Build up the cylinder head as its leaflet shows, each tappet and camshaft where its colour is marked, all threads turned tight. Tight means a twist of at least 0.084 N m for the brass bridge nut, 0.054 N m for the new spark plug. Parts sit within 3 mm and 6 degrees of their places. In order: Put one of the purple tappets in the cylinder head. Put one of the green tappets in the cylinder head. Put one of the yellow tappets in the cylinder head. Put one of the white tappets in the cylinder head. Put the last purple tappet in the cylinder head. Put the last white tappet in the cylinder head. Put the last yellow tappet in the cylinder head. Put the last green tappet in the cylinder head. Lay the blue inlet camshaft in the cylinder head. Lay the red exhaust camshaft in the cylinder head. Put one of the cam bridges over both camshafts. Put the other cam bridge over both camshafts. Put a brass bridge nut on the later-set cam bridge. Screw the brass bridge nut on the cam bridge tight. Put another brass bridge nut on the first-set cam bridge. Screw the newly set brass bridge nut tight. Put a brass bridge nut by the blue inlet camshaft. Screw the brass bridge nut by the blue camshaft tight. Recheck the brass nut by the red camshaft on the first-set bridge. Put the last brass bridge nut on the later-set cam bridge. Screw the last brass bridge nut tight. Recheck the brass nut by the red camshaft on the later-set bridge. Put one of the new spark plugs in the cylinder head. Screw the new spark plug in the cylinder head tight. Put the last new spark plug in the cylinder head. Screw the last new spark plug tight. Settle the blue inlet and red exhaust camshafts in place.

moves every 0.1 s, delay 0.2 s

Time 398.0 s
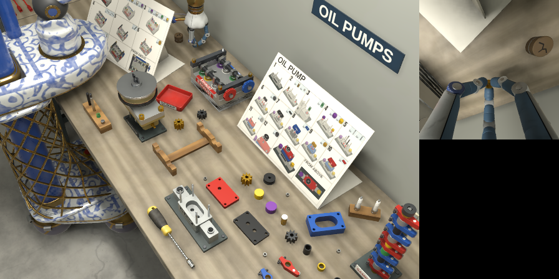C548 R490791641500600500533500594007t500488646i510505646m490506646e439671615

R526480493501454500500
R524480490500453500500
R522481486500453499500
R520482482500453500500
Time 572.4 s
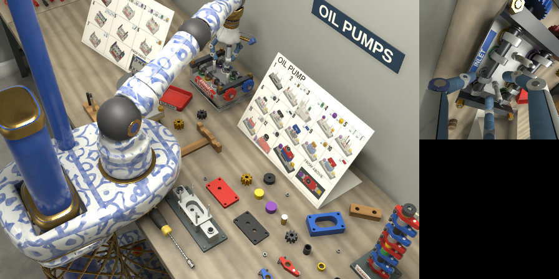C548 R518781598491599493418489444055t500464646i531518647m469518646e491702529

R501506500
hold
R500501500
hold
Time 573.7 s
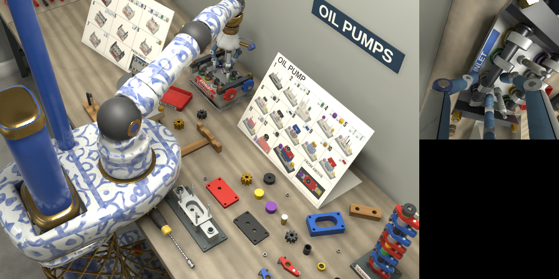C548 R518786598491599494418489444043t500471646i526515647m474515646e492704530

Rt500504500i496497500m504497500
Rt500504500i496497500m504497500
Rt500504500i496498500m504497500
Rt500499500i496498500m504498500
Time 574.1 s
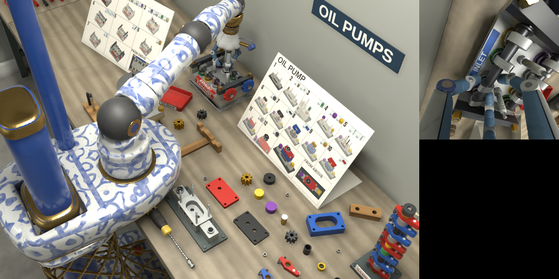C548 R518786598491599494418489444033t500475646i521512647m479512646e492704530

Ri496498500m504498500
Ri496497500m504497500
Ri495497500m504497500
Ri495497500m505497500
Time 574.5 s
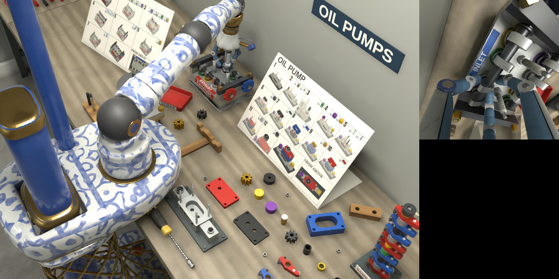C548 R518786598491599494418489444028t500475647i517510647m483510647e492704530

Ri495496499m505497499
Ri494496499m505496499
Ri494496499m505496499
Ri494496499m505496499
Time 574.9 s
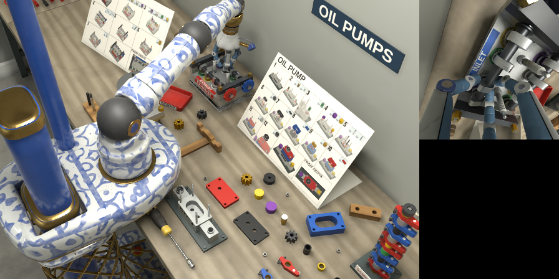C548 R517786598491599494418489444023t500474646i514509648m486509647e492704530

Rt500502500i496496498m503497498
Rt500506498i492494494m508494495
Rt500510496i487491491m513491491
Rt500511496i485490490m515490491
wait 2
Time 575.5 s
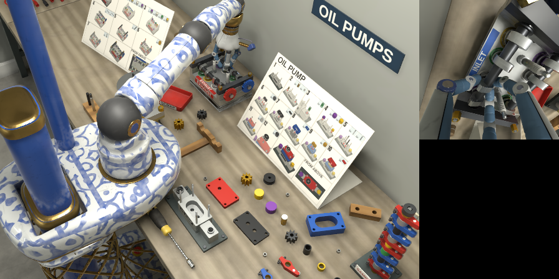C548 R517786598491599494418489444019t500476646i511508647m488508647e492704530

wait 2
R500499500502500497500
R500499499503500495500
R500499499504500494500
R499500499504500494500
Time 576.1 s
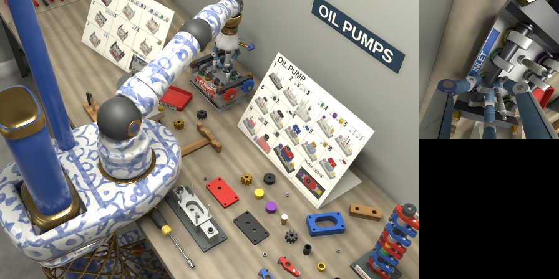C548 R517786598494600495418492443018t500476646i511508647m489508647e492702529

R499500499504500494500
R499500499504500494500
hold
Rt500510496i486492492m513492492
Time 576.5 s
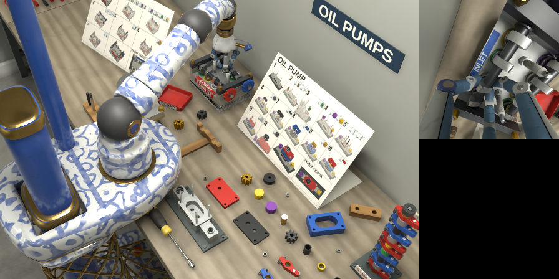C548 R517787598503600501418503443018t500476646i511507647m489507647e492693526

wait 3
Rt500505498i493496497m507496497
Rt500501500i499500500m501500500
Rt500499500i501500500m499500500
Rt500499500i501501500m499501500
Rt500498499i502501499m498501499
Rt500497499i502501499m498501499
